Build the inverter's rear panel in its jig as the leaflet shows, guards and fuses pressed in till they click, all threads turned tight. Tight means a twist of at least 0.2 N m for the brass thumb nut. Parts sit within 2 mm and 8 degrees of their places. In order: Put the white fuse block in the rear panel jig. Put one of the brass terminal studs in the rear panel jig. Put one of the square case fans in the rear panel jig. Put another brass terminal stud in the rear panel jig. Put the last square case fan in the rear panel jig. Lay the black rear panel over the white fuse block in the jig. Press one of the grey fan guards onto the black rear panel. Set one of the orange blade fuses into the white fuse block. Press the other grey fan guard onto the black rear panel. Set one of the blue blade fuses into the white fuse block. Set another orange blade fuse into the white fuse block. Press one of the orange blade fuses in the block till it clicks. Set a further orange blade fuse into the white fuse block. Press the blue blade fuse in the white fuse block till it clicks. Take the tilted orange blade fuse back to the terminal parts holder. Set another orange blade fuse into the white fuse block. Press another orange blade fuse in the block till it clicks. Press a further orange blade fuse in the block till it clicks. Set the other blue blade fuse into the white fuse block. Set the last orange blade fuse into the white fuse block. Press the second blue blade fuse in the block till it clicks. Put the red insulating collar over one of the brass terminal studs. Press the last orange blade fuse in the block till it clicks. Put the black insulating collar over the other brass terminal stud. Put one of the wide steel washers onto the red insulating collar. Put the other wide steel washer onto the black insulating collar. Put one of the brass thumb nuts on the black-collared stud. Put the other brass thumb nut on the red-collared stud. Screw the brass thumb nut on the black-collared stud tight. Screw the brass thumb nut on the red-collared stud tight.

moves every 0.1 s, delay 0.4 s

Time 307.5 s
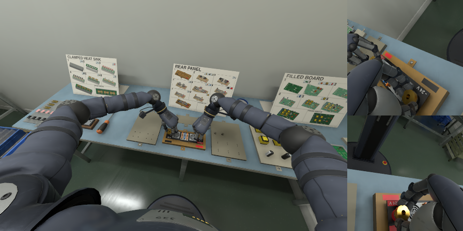C549 R542641331501600500427500432018t514530624i524563625m506564624r490543556l478542551e600578289 L498641339500600499423501564017t518470624i524436625m505440625r490457556l478458551e417575316

R499499500500510500500t510520493 L500499499500511500500
R499499500500505500500
Lt491481493i499511496
Ri498489497m499493498
hold
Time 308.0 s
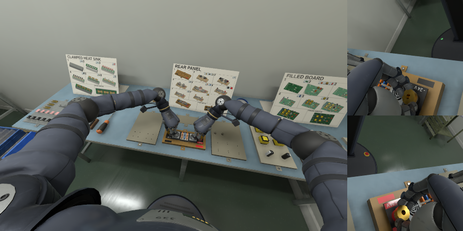C549 R542641331501600500413500451018t514530624i523563625m506563624r490543556l478542551e607578285 L498641339500600499441501581017t518470624i524436625m505440624r490457556l478458551e424574318

R500500499500503500500 L500500499500504500500
R500500499501510500500 L500500498500511500500
R500500499501516500500 L500499498501517500500
R500500499500519500500 L500499498501519500500
R500500499500519500500 L500500499500518500500
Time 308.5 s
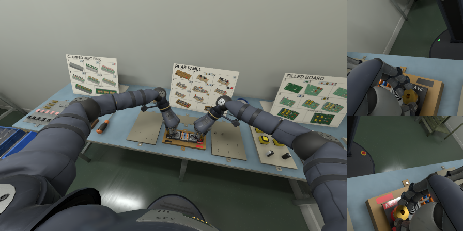C549 R542641331501600500411500455017t515530624i523564625m505562624r490543556l478542551e607578284 L498641339500600499444501583017t517470624i525436625m505440624r490457556l478458551e425575319

R500500499500515500500 L499500499499515500500
R500500498500510500500e508497494 L499500499500511501500t494481493i498513496
R500500498500506500500t513520493i498488495m500495498 Lt501485495i497514496m501505498
hold
Lt512486497i497511497m500506498
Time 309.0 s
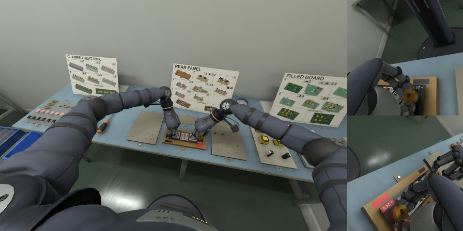C549 R542641331500600500402500481017t512531623i523564625m505561624r490543556l478542551e613579279 L498641339501600499469501595013t508467622i525436625m505442624r490457556l478458551e432575321

Lt512488497
L496499500500500500500
Lt510496499i499506498m500499499r500502502l500501501
Lt508508502i499498499m500491501r500502504l500501503
Lt507514503i500494500m501487502r500502509l500501505
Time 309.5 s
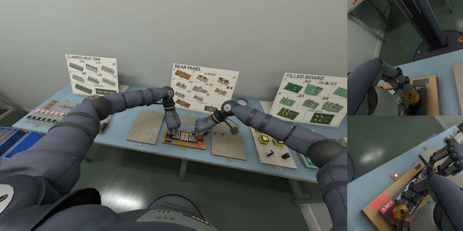C549 R542641331500600500401500485016t512531623i524564625m505561624r490543556l478542551e614578278 L499641339500600500474500596006t506461621i524436625m506444624r490457556l478458551e433574321

Lt508514503m501487502r500501508l501501504
L497500500t509511502i500496500m500493501
Lt503504501i500499500m500498500l500500502
Lt501500500l500500502
Rt515520493i497487496
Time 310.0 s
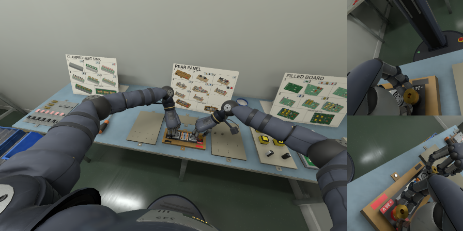C549 R542641331500600500401500485016t512531623i524564625m505561624r490543556l478542551e614578278 L498640339500600499474501596030t513475624i524431625m507430626r490459565l478460556e433574321

Ll500500502
Lt499499500
hold
Ll501501501
Rt510513496i498491497m500497499
Rt502503500i500498500m500499500
Rt500499500i500501500m500501500
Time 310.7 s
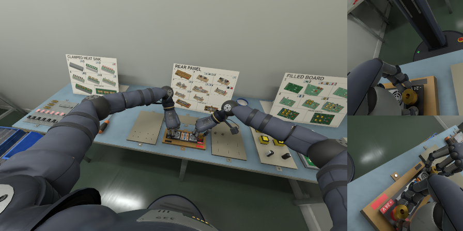C549 R542641331500600500401500485017t512531623i524564625m505561624r490543556l478542551e614578278 L498641339500600499473501596031t515476625i524430625m506430626r490459566l479461560e433574321

Rt501498500i500503500m500502500
R500500499t502497500i500504500m500504500
Rt502495500i500505500m500506500r500499501l500500501
Rt504495500i500503500m501507500r500498504l500500503
Ri500502500l500499503
Rt503498501m501503501r500499506l501498505
Rr500499505l500499503
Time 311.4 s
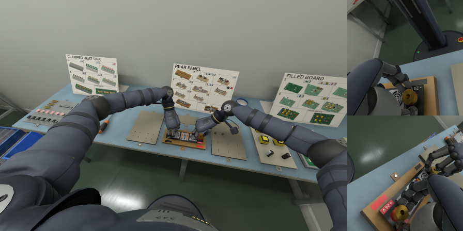C549 R542641331500600500401500486026t511526624i524568625m505566624r490543556l478542551e614578278 L498640339500600500473500596031t515476625i524430625m506430626r490459566l479461560e433574321

R500497500r500499504l500500503
R500488500r500500502l500500502
R504480499t500495500i500506500m500506500r500500502
R514475497t500492500i500509500m500508500
R526475495l501500501
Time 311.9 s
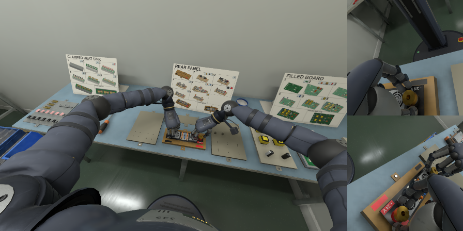C549 R542641331500600500401500486033t515522625i524570625m506571625r490540564l478540557e614578278 L498640339500600500473500596031t515476625i524430625m506430626r490459566l479461560e433574321

R538476493e522485481
R546480491e523485478
R548485491l500499501e521488477
R543490492e517491479
R533496494
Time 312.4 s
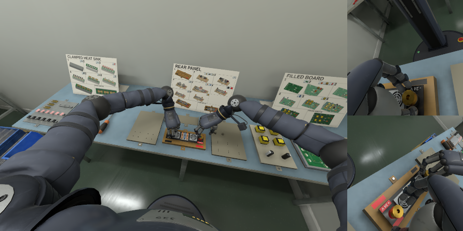C549 R550630330500600500401500486048t515515625i524579625m506579625r490540566l479540559e622572273 L498641339500600500473501596031t515476625i524430625m506430626r490459566l479461560e433574321

R522501496
R511503498
R503501500
hold
hold
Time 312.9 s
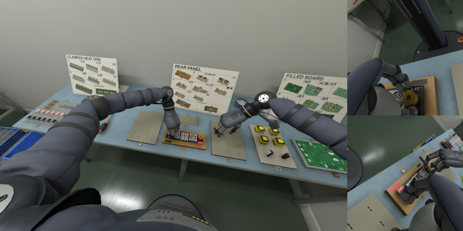C549 R572624326500600500401500486050t515514625i524579625m506579625r490540566l479539560e630568263 L498641339500600500473500596031t515476625i524430625m506430626r490459566l479461560e433575321

L500500499500497500500t500494500i500505500m500505500
L500501499500493500500
Lt500494500i500505500m500506500
L499500500500498500500t500500499i500505500m500506500
Lt501494498i500502499m500502499l500500499
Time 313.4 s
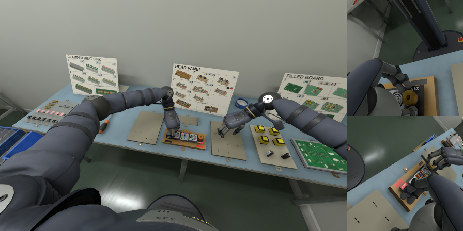C549 R573625326500600500401500486050t515514625i524579625m506579625r490540566l479539560e630568263 L498641339500600500472500596029t515475625i524431625m506431626r490459566l479461560e433575321

L500500499500501500500t502487496i499504498m500503497r500500498l500500498
L500500500500509500500t503479494i499506497m499506496r500500497l501500497
L500500499500517500500i499507498e515495505
L500499499500519500500t503480494i499509497m500507497r500500497l501500497
L500499499500516500500i498510497r500500497
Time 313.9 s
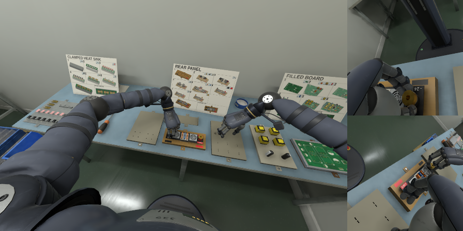C549 R573625326500600500401500486050t515514625i524579625m506579625r490540566l479539560e630568263 L498641339500600500467500594021t514473624i524437625m506437625r490459566l479461559e432575321

L499499499500510500500t500481494l500500498
Lr499500497l500500498
hold
Lt498481493i499511497m500505498r500499497l500499498
L499499499500502501500
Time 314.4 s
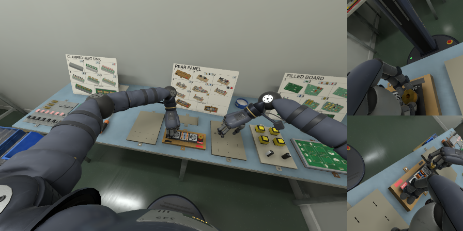C549 R573624325500600500401500486050t515514625i524579625m506579625r490540566l479539560e630568263 L498641339500600500494500600018t517470624i523436625m506438624r491460561l479461555e438573322

L499499499500508501500
L499500499500515500500t497481494r499499499l500499499
L498500499500519500500
L498500499500519500500
L498500499500515500500t495481493i499512496r500499499l500499499
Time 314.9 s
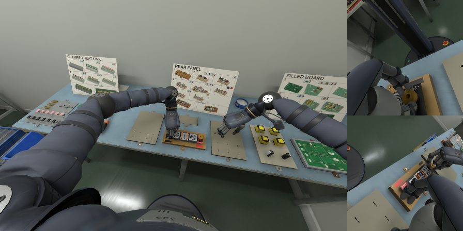C549 R573624325500600500401500486050t515514625i524579625m506579625r490540566l479539560e630568263 L498641339500600500499500600018t517469624i523435625m506438624r490459557l479460552e439573322

L497499499500511500500
L497499500500507501500t493481493m500503499r500499499
hold
hold
L498500499t495486496i499509498m501502499
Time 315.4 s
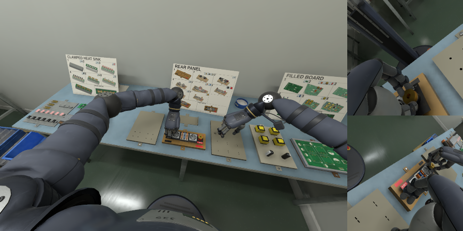C549 R573624325500600500401500486050t515514625i524579625m506579625r490540566l479539560e630568263 L498641339500600500525500597017t518470624i523435625m506440623r490458556l478459551e444573323

Lt498495499i500503500m500501500
Lt500501500i500499500m500499500
Lt500502500i500498500m500497500
L498500500t499503500i500496500m500496500
Lt499503500i500495500m500495500
Lt497504500m501493501r500501504l500502504
Lt497503500l500501503
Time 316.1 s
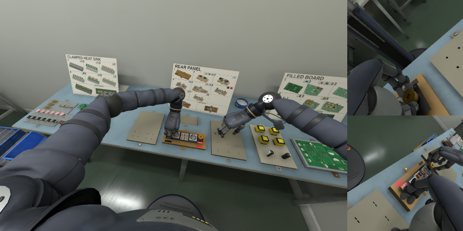C549 R573624326500600500401500486050t515514625i524579625m506579625r490540566l479539560e630568263 L498641339499600500529500596020t520472624i524435625m505439624r490457556l478458551e445573323

Lr500502507l501502506
Ll501500503
L500498500t499500500m500499500r500500503l500500503
L500490500r500500502l500500502
L498481500500498500500t499504500i500496500m500495500r500500502l501501503e493488502
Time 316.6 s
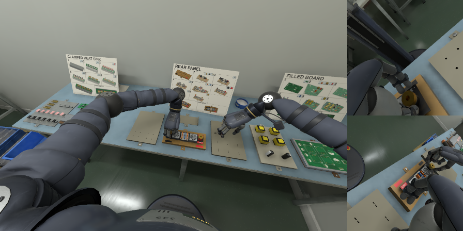C549 R573624326500600500401500486050t515514625i524579625m506579625r490540566l479539560e630568263 L498641339499600500529500596032t516477624i524429625m506430625r490459560l478460555e445572323

L491477502500487500500t500509500i500491500m500491500r500500502l501500501e480487501
L482478503500475500500t500508500l500500501e466490498
L476481505500468499500r500500501e456493494
L474485505500466499500e453494490
L474489505500464500500
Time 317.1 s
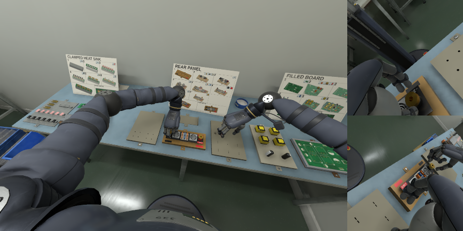C549 R573624326500600500401500486050t515514625i524579625m506579625r490540566l479539560e630568263 L496634339499600500521500598040t515481624i524425625m506425625r490460565l479461559e441569324

L475490505499464500500
L475492505499464500500
L474493505500464500500
L474494505500464500500e457493475
L474495504500465500500e460490474
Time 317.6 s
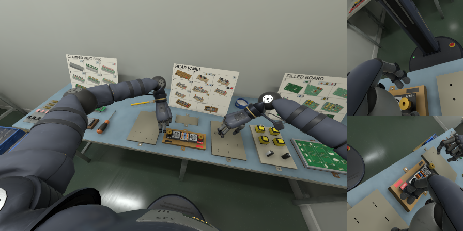C549 R573624326500600500401500486050t515514625i524579625m506579625r490540566l479539560e630568263 L485627342500600500465500594050t515485624i524421625m506421625r490460566l478461560e417566318

L477498504500468500500
L481501504500473500500
L489502502500484499500
L496501501
L500500500500499500500
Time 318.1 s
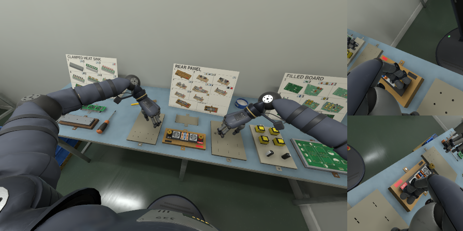C549 R573624326500600500401500486050t515514625i524579625m506579625r490540566l479539560e630568263 L471624344499600500415500553050t515485624i524421625m506421625r490460566l478461560e396563305

L500500500
hold
hold
hold
hold
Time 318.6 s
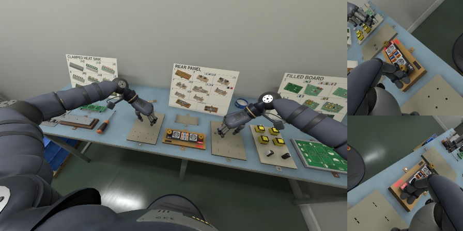C549 R573624325500600500401500486050t515514625i524579625m506579625r490540566l479539560e630568263 L467624345500600499406500534050t515485624i524421625m506421625r490460566l478461560e392563301

hold
hold
hold
hold
hold
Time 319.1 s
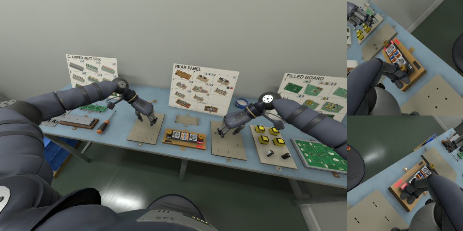C549 R573624326500600500401500486050t515514625i524579625m506579625r490540566l479539560e630568263 L467624345500600500406500535050t515485624i524421625m506421625r490460566l478461560e392563301

hold
hold
hold
hold
hold
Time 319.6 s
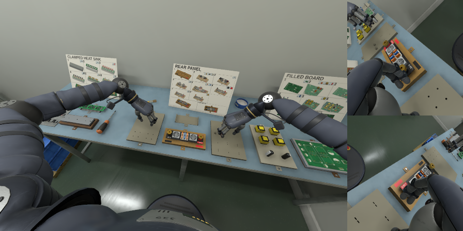C549 R573624326500600500401500486050t515514625i524579625m506579625r490540566l479539560e630568263 L467624345500600500406500535050t515485624i524421625m506421625r490460566l478461560e392563301

done
